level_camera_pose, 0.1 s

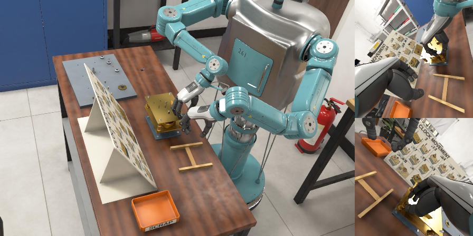R 136 922 1016, -5 100 -2, -91 -5 -42, 19, tips 15 30 124, 24 64 125, 6 63 125. L 168 861 864, 0 100 0, 92 0 -39, 33, tips 16 -23 124, 21 -71 126, 4 -71 126. Base. Camera 1892, 8 68 73, 99 -12 0
R534730504495600498409495458019t500500500i500500500m500500500 L542715466500600500592500461033t500500500i500500500m500500500 B500500500

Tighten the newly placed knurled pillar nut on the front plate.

R534730504496600498414495450020m500501500 L542715466500600500592500461034t500501500
